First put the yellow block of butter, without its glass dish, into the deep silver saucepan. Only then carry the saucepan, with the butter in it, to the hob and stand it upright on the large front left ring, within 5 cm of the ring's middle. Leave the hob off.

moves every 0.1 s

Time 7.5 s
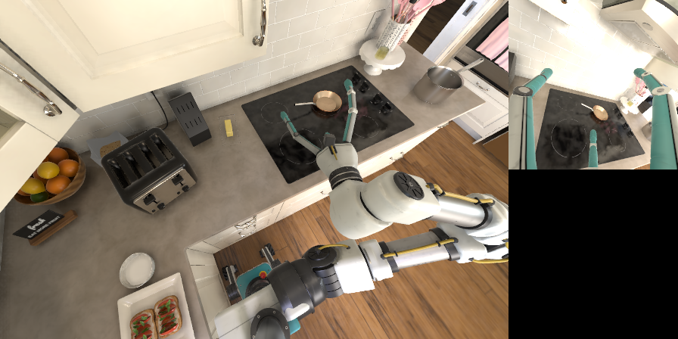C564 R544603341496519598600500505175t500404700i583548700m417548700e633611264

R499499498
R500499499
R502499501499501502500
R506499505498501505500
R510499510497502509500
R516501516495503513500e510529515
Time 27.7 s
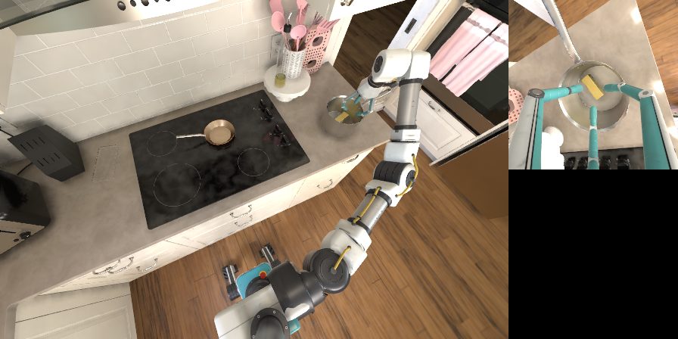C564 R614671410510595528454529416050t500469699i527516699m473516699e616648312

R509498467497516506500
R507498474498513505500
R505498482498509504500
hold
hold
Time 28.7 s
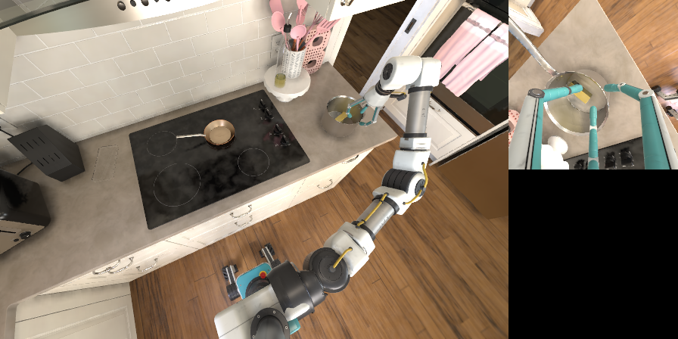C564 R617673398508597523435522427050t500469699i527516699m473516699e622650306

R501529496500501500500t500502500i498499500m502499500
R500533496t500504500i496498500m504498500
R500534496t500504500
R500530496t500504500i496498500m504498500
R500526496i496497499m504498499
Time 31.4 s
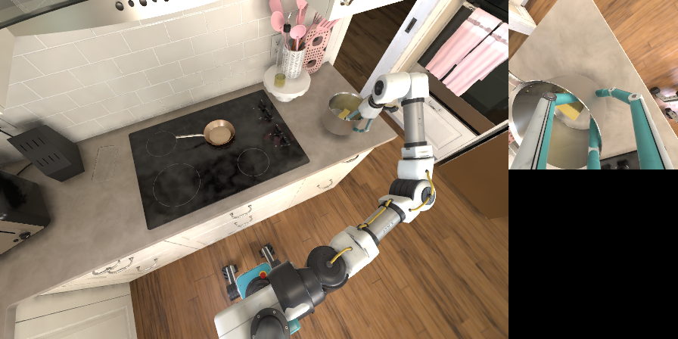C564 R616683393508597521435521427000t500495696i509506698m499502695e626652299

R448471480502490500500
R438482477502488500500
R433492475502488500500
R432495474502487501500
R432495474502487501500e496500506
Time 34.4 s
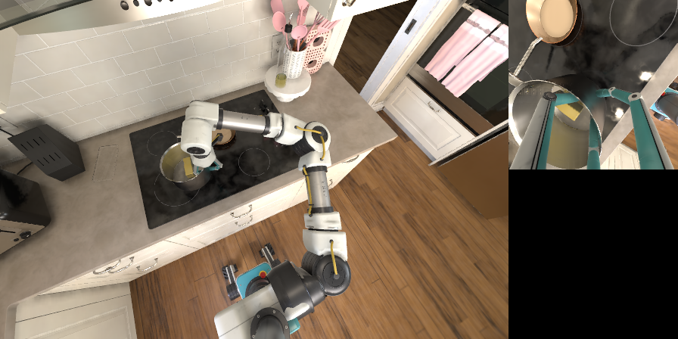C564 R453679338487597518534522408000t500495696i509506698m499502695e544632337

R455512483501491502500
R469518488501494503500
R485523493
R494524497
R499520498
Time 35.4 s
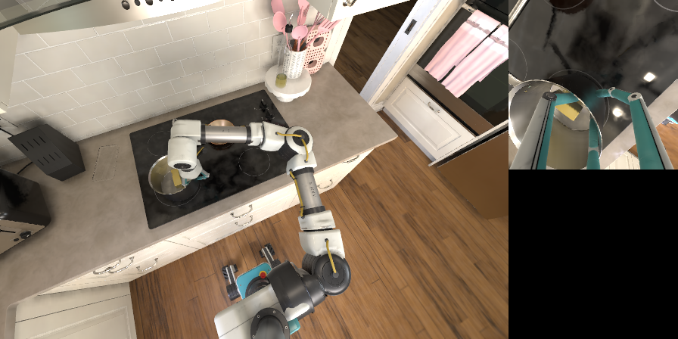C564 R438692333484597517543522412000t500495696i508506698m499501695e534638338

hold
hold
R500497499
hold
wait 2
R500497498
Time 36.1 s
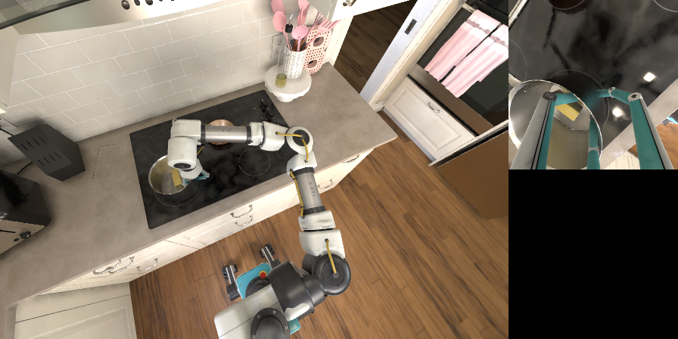C564 R438692332484597517543522412000t500495696i508506698m499501695e535637338

hold
Rt500520491m525485485
Rm525486485
Rt500519490
Rm524487485
Rt500518490
Rm524488485
R500499498500500500500t500517491m523489486
R499501499t500508495i476486488m514494492
R499502499500500501500t500489501i497498497m493507501
R499502499t500475504i513507501m477517505
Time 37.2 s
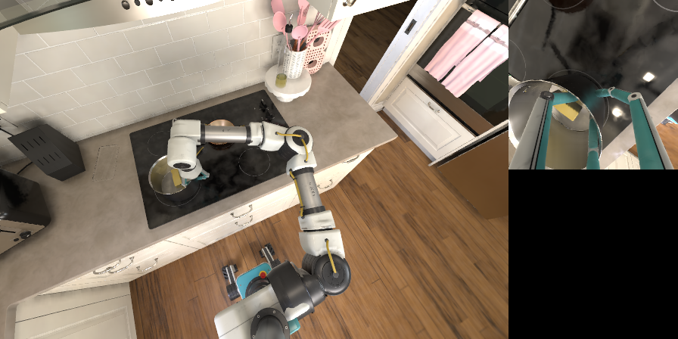C564 R438692333485597517543522412001t500492694i509505697m498500694e534638338

Rt500473505i517510502m474520506
Rt500479504i518510503m476517505
Rt500491502i508505501m487507502
Rt500501500i494497499m505496499
Rt500516496i479488494m524486493
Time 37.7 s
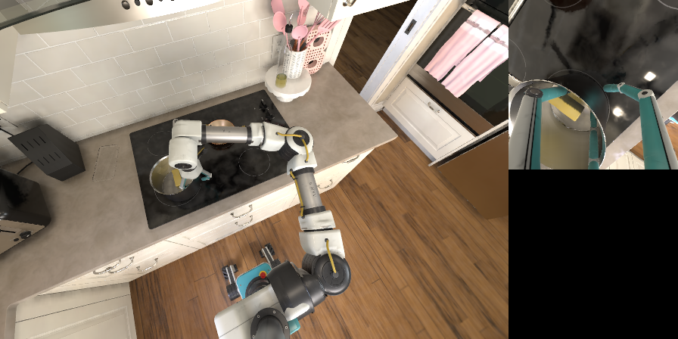C564 R437693333484597517542522412054t500464700i525515699m470519701e535638338

Rt500528492i467481487m537478486
Rt500528491i469482486m534480485
Rt500511497i481489492m513492495
R498498498t500501502i487493497m502501503
Rt500494505i495498501m494506506
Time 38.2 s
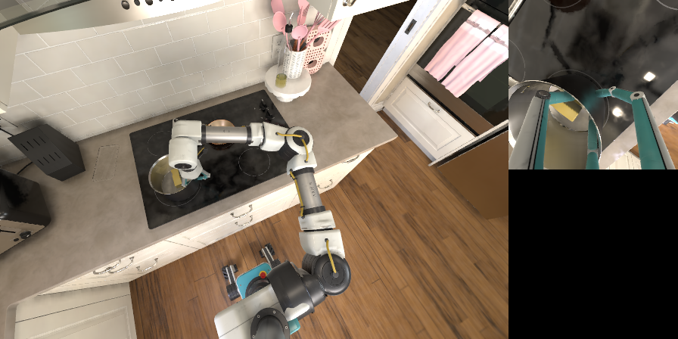C564 R438693333484597517543522412003t500489694i509505695m498499692e535638338

Rt500492504i499500502m491508506
R498499499t500492503i500501501m491508504
Ri500501500
R498500499t500497501m497504501
R498499499t500497501i500500501m497503501
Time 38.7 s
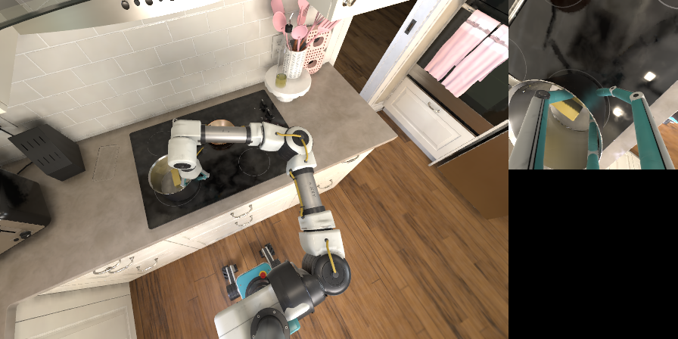C564 R437693333484597517542522412018t500480698i511507698m489505697e534638338

R497496499t500496500i503501500m495504501
R496490499t500494501i508505501m491506502
R496481499t500492501i512507501m488507502
R496472499i511506501m490506501
R497462499
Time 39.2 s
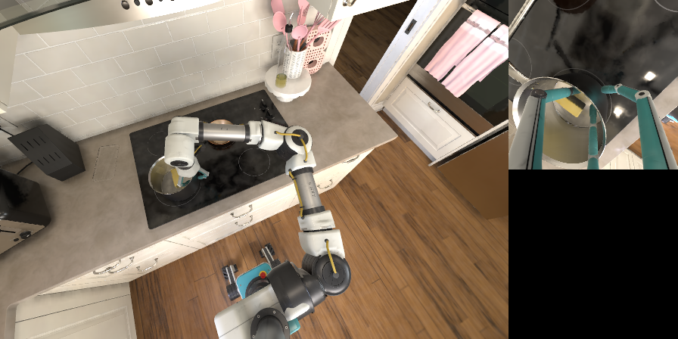C564 R436689333484597517542522412040t500472700i521512699m478513700e533636337

R499454498501500500500
R501448499
R504447500t500498500i502501500m499501500
R515452505502502501500t500493500i506504500m494504500
R528462510503503502500t500487500i511507500m489506500
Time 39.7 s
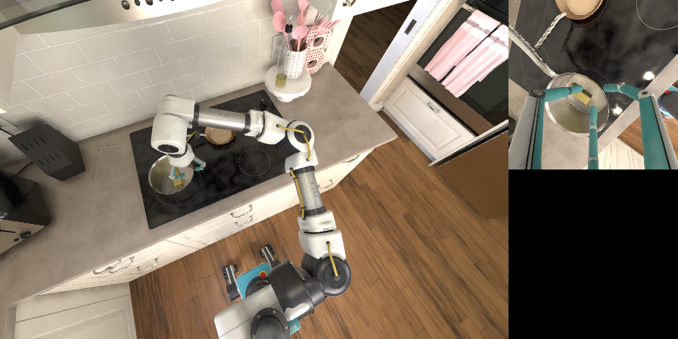C564 R437668334483597518542523412051t500468700i528516700m473516700e532626335

R541473516505505504500t500484500i514508500m486508500
R549483520505506504500t500483500i515509500m485509500
R552490522506507504500t500483500i515509500m485509500
R553492522506507504500t500483500i516509500m484509500
R553492522506506504500t500484500i515508500m485508500
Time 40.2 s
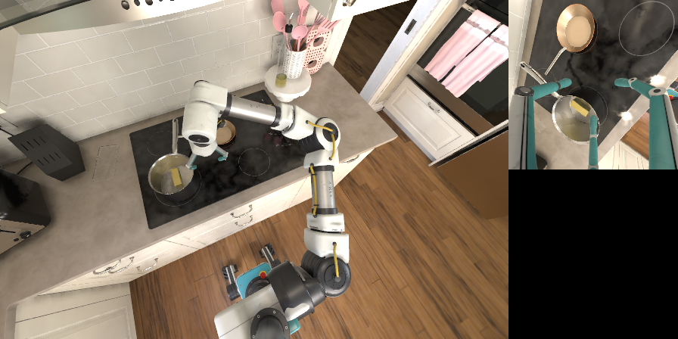C564 R456660343479594527533532411105t500441700i550529700m450529700e553624336

R553492521506506504500
R550493520505506504500
R546493519505506503500
R536494514504505503500
R525496510
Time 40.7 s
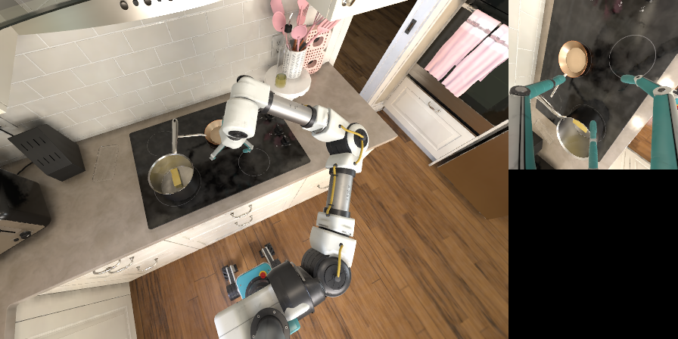C564 R475658351476591535524540412126t500431700i560534700m440534700e574628333

R513497504
R505498501501501500500
hold
hold
hold
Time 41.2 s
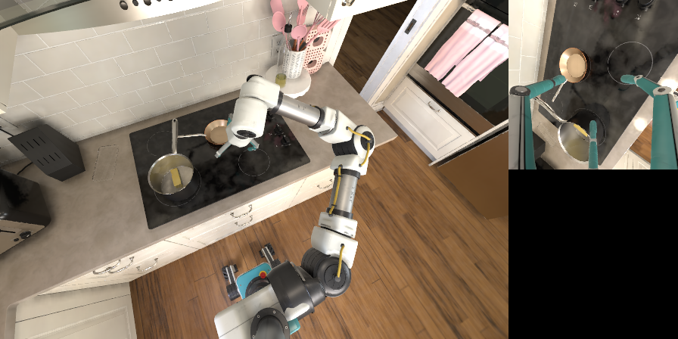C564 R480657354476590537521542412126t500431700i560534700m440534700e577629333

hold
hold
hold
hold
hold
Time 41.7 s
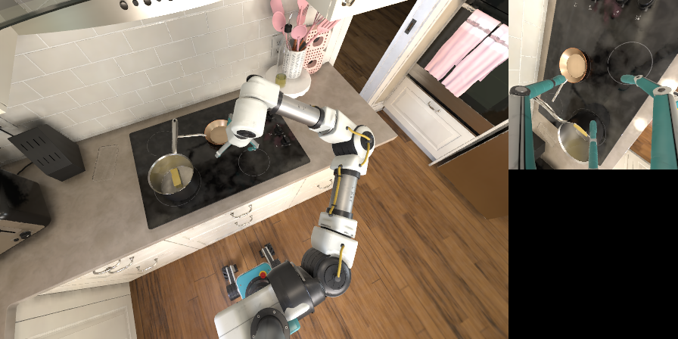C564 R480657354476590537521542412126t500431700i560534700m440534700e577629333

hold
hold
hold
hold
hold
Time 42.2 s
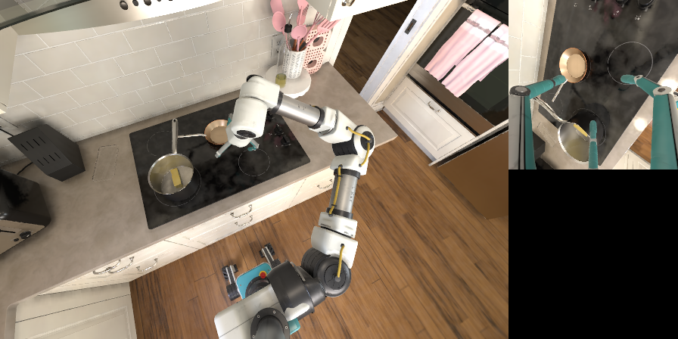C564 R480657354476590537521542412126t500431700i560534700m440534700e577629333

done
